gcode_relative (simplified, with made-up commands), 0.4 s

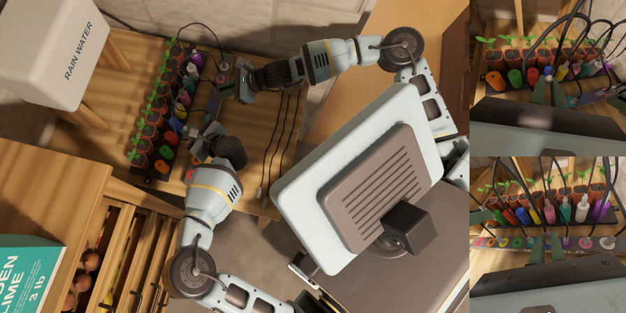R 704 -76 113, 64 55 -54, 65 -76 0, 12. L 682 89 134, 85 8 -53, 10 -100 0, 12. Base. Camera 320 202 1030, 22 -16 -96, -73 -68 -5

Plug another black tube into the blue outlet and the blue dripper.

T1 G91 G1 X14.3 Y14.2 Z-22.4 A2.0 B-1.9 C-1.6 S0.0
T2 G91 G1 X25.9 Y11.8 Z-16.4 A0.1 B-2.1 C2.0 S0.0
